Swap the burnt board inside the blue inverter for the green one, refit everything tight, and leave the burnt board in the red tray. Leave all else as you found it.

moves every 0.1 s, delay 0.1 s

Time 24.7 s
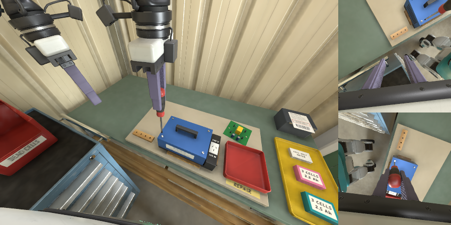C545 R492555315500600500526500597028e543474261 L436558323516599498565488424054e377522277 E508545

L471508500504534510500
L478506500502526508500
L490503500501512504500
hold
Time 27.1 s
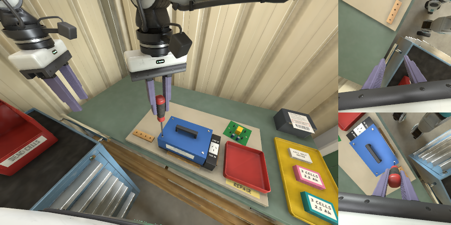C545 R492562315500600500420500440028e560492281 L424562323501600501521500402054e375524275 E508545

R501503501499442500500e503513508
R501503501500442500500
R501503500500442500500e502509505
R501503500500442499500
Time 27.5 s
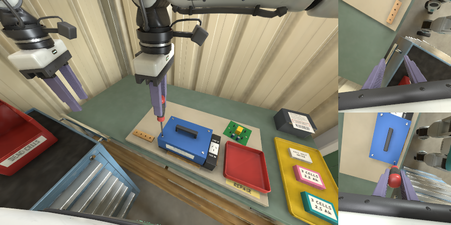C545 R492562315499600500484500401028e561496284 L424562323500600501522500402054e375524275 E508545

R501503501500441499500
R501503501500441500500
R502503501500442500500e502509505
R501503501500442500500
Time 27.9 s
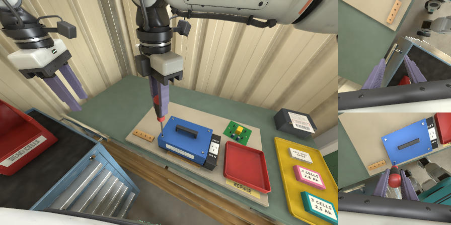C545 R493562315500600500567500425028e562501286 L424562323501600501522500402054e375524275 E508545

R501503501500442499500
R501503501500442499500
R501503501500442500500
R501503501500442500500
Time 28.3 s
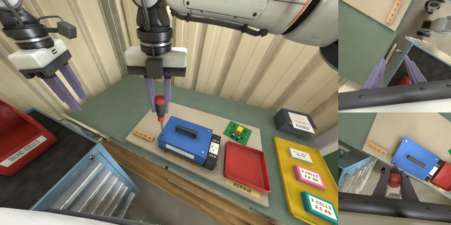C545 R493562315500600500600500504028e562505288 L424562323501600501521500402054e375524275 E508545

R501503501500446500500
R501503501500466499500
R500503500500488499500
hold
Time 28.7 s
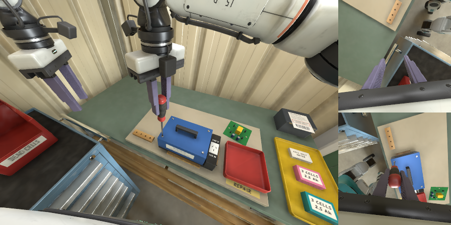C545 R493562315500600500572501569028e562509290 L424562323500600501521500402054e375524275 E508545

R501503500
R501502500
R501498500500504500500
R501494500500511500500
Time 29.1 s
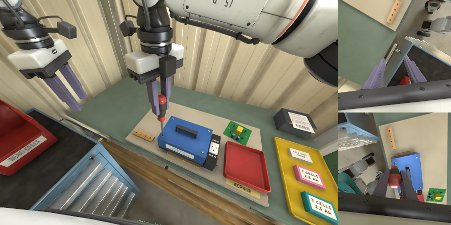C545 R493562315500600500571500571028e562509290 L424562323501600501522500402054e375524275 E508545

R500494500500529500500e499489496
R500497500500548499500e499487495
R500499500500556500500
R500500500500557500500
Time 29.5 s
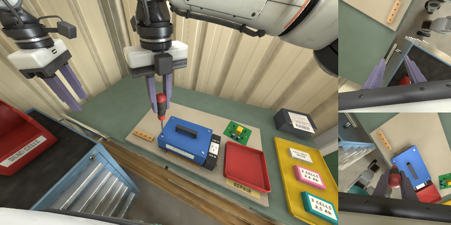C545 R493560315500600500594500534028e562505288 L424562323501600501521500402054e375524275 E508545

R500500499500557500500
R499499499500557500500e499488494
R500499500500557500500
R500500500500557500500
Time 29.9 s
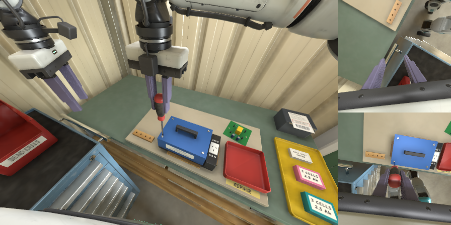C545 R493560315500600500586500450028e562501286 L424562323500600500521500402054e375524275 E508545

R499500500500557501500
R499500500501557500500e498486492
R500500500500557500500
R500499500500557500500
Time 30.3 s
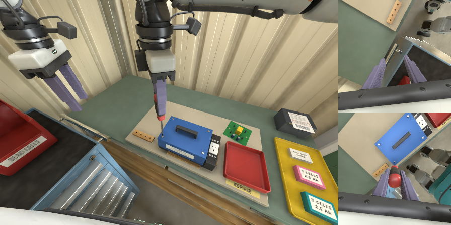C545 R493560315500600500516500401028e561496284 L424562323500600500522500402054e375524275 E508545

R500499500500557500500
R500500500500557500500e494485490
R500500500500557500500
R500499500501557500500
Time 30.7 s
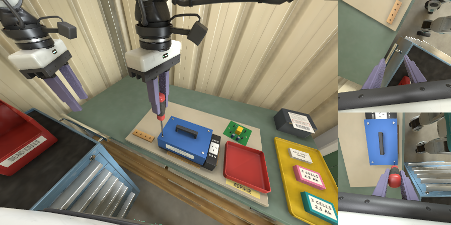C545 R493560315500600499435499424028e559490280 L424562323500600500521500402054e375524275 E508545

R500500500500557500500
R500500500500557500500
R500499500500557499500e488486487
R500500500500557499500
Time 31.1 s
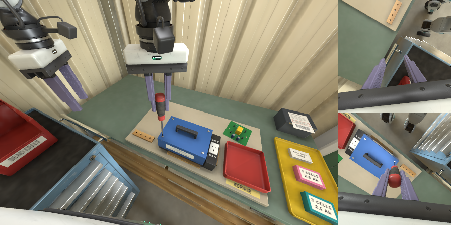C545 R493560315500600500401500513028e555483274 L424562323500600500522500402054e375524275 E508545

R500500500500557500500
R500501500500553500500
R500504500500533500500
R500508500500507500500
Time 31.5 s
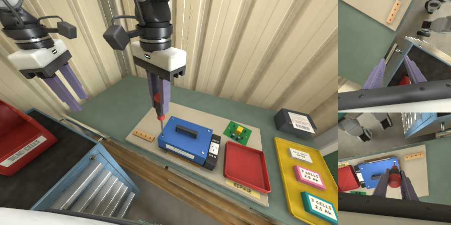C545 R493560315500600500441500580028e551479270 L424562323500600500521500402054e375524275 E508545

R500507500500477500500
R500504500500453500500e508510511
R500504500499443500500e510512512
R500504500499441500500
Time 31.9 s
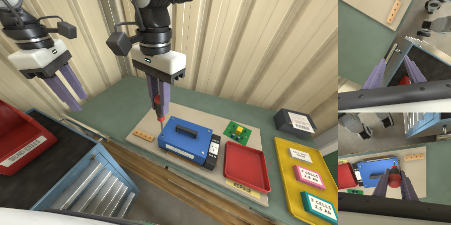C545 R492562315500600501418500557028e553481272 L424562323501600501521500402054e375524275 E508545

R501504500500441500500
R501504500500441500500
R501504500499440500500
R501504501499440500500
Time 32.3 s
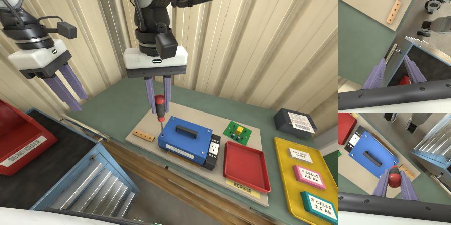C545 R492562315500600501404500473028e557487278 L424562323501600501521500402054e375524275 E508545

R501504500499441500500e506514510
R501504500500441500500e505513509
R501504500500441500500e505514509
R501504501499441499500e504515509
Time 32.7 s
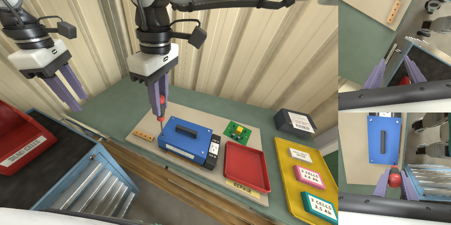C545 R492562315500600500461500408028e560493282 L424562323501600501521500402054e375524275 E508545

R501504501499441499500e503515509
R501504501500441500500e504514508
R502504501500440500500
R501504501500440500500
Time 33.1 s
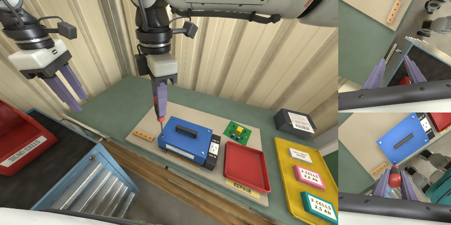C545 R492562315500600500547500412028e562498285 L424562323501600501521500402054e375524275 E508545

R501504501500441499500
R501504501500441499500
R501504501500441500500
R501504501500441500500e501510504
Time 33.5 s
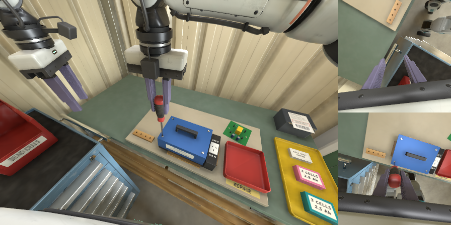C545 R493562315500600500600500493028e562505288 L424562323501600501521500402054e375524275 E508545

R501504501500441500500e501508503
R501503501500446499500
R501498501500469499500
R501494501500498500500
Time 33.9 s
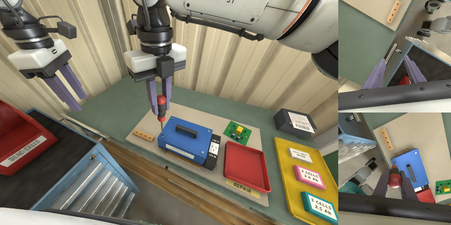C545 R493562315500600500578500562028e562507289 L424562323501600501522500402054e375524275 E508545

R501494501500527500500
R500497500500548500500
R499499499500556500500
R500500500500557500500
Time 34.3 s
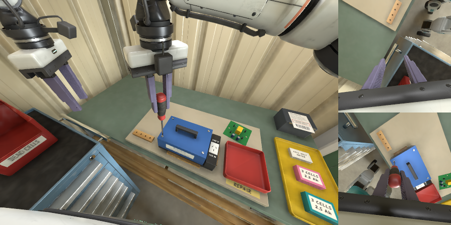C545 R493560315500600500594500534028e562506288 L424562323500600501522500402054e375524275 E508545

R500500500500557500500e501488494
R500500500500557501500
R500499500500557501500
R500499500500557500500
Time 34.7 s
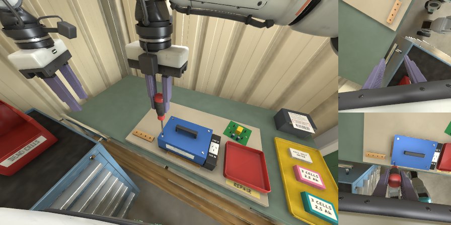C545 R493560315500600500586500450028e562501286 L424562323501600501521500402054e375524275 E508545

R499500500500557500500e497487493
R499500500500557500500
R500500500500557500500
R500500500500557500500
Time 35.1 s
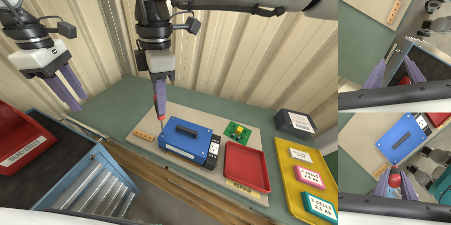C545 R493560315500600500506500400028e560495283 L424562323501600501521500402054e375524275 E508545

R500499500500557500500e496485490
R500499500500557500500
R500500500501557500500
R500500500501557500500
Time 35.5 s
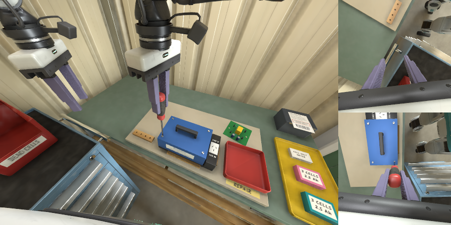C545 R493560315500600500435500424028e559490280 L424562323500600500522500402054e375524275 E508545

R500500500500557500500
R500499500500557500500e490486488
R500499500500557500500
R500499500500557500500
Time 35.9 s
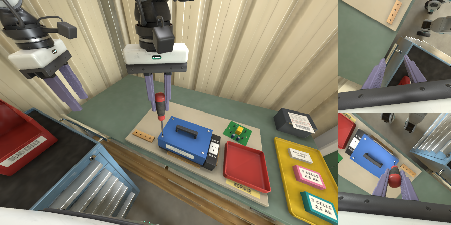C545 R493560315500600500400500502028e556484275 L424562323500600500522500402054e375524275 E508545

R500500500500557500500
R500501500500553500500
R500505500500533500500
R500509500e494498498
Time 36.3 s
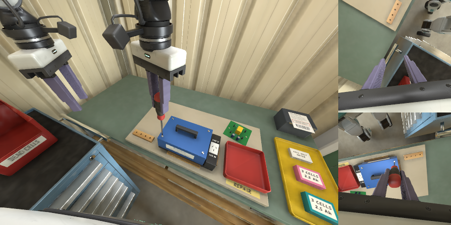C545 R493560315500600500436500577028e552479270 L424562323500600500522500402054e375524275 E508545

R500507500500502500500
hold
hold
hold
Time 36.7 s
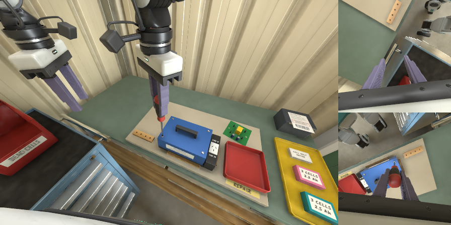C545 R493562315500600501445499583028e550479269 L424562324500600501521500402054e375524275 E508545

R500504500499474500500
R500504500500449500500
R501504500499442500500
R501504501499441500500
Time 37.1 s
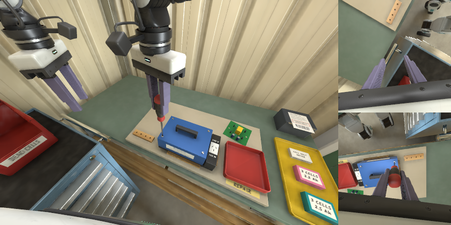C545 R492562315500600501418500557028e553481272 L424562323501600501521500402054e375524275 E508545

R501504500499441500500
R501504500500441500500e509514511
R501504500500440500500e508513510
R501504500499440500500e507515511
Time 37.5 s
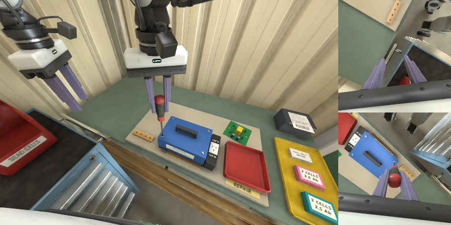C545 R492561315500600500404500473028e557487277 L424562323501600501522500402054e375524275 E508545

R501504501499441500500
R501504500500441500500
R501504500500441500500
R501504501500440499500
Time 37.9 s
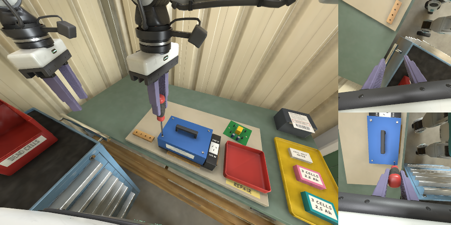C545 R492561315500600501471501404028e561494283 L424562323501600501522500402054e375524275 E508545

R501504501499440499500e503513508
R501504501499441500500
R502504501500441500500
R501504501500441500500
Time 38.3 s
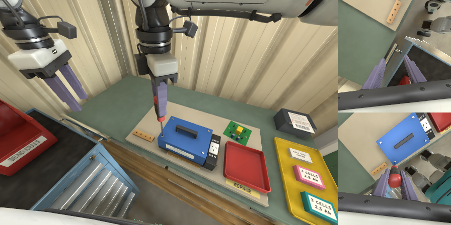C545 R492562315500600500547500412028e561498285 L424562324501600501521500402054e375524275 E508545

R501504501500441499500
R501504501500441499500
R501504501500440500500e501511505
R501504501499440500500e501510504
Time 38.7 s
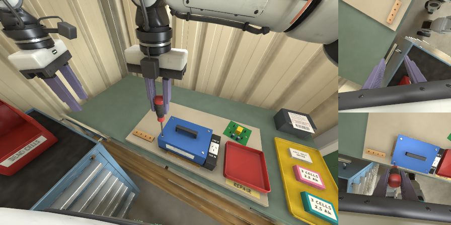C545 R493562315500600500598500481028e562504288 L424562323501600501521500402054e375524275 E508545

R501504501500441500500e500511505
R501503501500446499500e500510504
R501498501500469500500
R501494501500498500500
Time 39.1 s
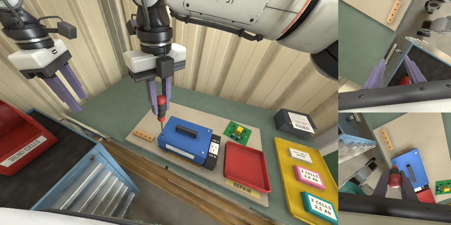C545 R493562315500600500578500562028e562508289 L424562323501600501521500402054e375524275 E508545

R501494501500527500500
R500497500500547500500
R500499499500556500500
R500500500500557500500e499488495
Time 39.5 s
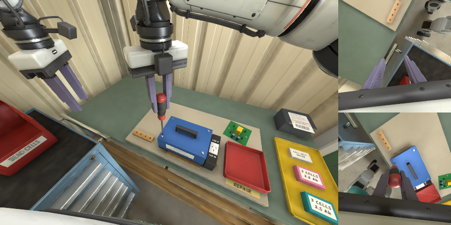C545 R493560315500600500597500524028e562505288 L424562323501600501522500402054e375524275 E508545

R500499500500557500500
R500499500500557501500
R499500500500557501500
R500500500500557500500e498488493
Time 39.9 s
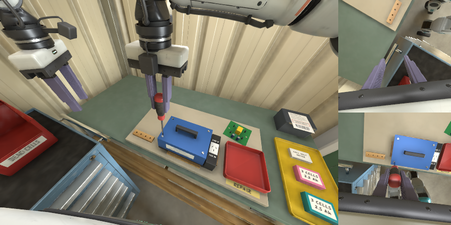C545 R493560315500600500587500450028e562501286 L424562323501600501522500402054e375524275 E508545

R499500500500557500500
R499499500500557500500
R500499500500557500500
R500500500500557500500e497486491
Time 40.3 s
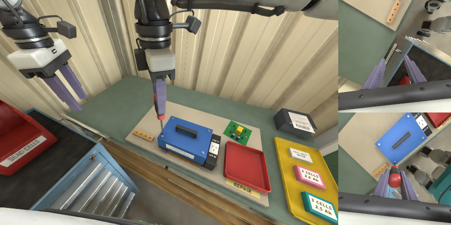C545 R493559315500600500517500401028e561496284 L424562323501600500522500402054e375524275 E508545

R500500500501557500500
R500500500501558500500
R500500500500558500500
R500500500500557500500e493486490
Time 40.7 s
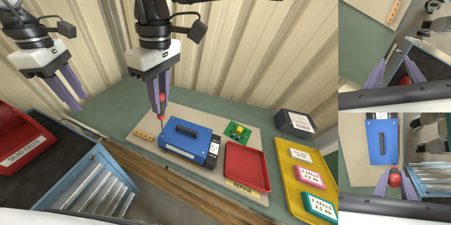C545 R493560315500600500435500424028e559490280 L424562323501600501522500402054e375524275 E508545

R500499500500557500500
R500499499500557500500
R500500500500557500500
R500500501500557500500e488486486
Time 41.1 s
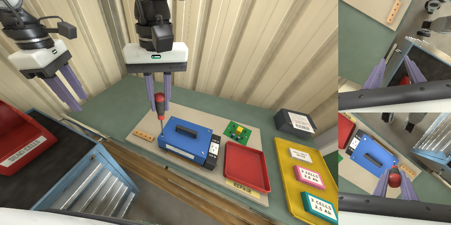C545 R493560315500600500401500513028e555483274 L424562323500600501521500402054e375524275 E508545

R500500500500557500500
R500500500500553499500
R500505500500532499500
R500509500500507500500
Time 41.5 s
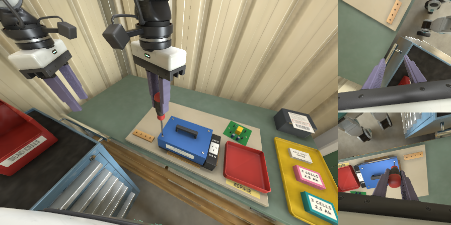C545 R493560315500600500436500577028e551479270 L424562323500600500522500402054e375524275 E508545

R500506500500477500500
R501504500500453500500
R501504500499443500500
R501504500499441500500
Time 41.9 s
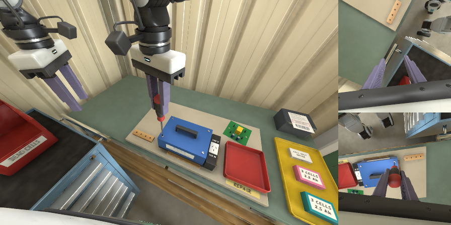C545 R492561315500600501418500557028e553481272 L424562323501600501521500402054e375524275 E508545

R501504500499441500500e510514512
R501504500500441500500e509513511
R501504500500440500500e509515512
R501504501499440500500e508516512
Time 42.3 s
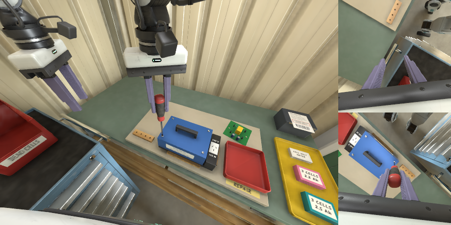C545 R492561315500600501404500473028e557486277 L424562323501600501522500402054e375524275 E508545

R501504501499441500500
R501504500500441500500
R501504500500441500500
R501504501500441499500
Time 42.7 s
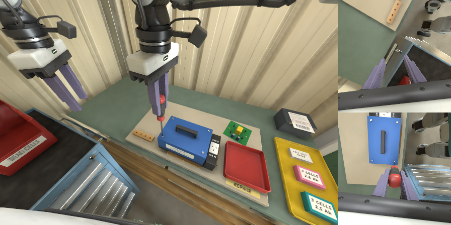C545 R492561315500600500461500408028e560493282 L424562323501600501522500402054e375524275 E508545

R501504501499441499500e503513508
R501504501499441500500e503512507
R501504501500440500500
R501504501500440500500
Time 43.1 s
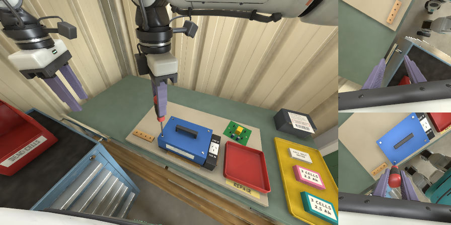C545 R492561315500600500556500417028e562499286 L424562324501600501521500402054e375524275 E508545

R501504501500441500500
R501504501500441500500
R501504501500441499500
R501504501500441499500e500510504
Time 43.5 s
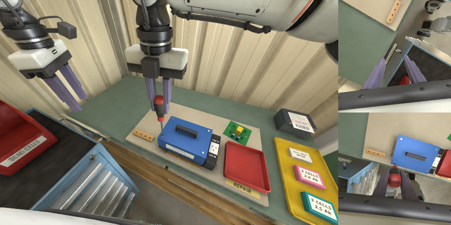C545 R493561315500600500598500481028e562504288 L424562323501600501521500402054e375524275 E508545

R501504501499441499500e499510504
R501504501499445500500e500510504
R501504501500465500500
hold
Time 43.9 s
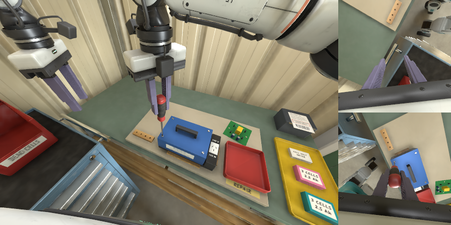C545 R493561315500600500578500563028e562507289 L424562323501600501522500402054e375524275 E508545

hold
hold
R501498501500503499500
R501494501500510499500
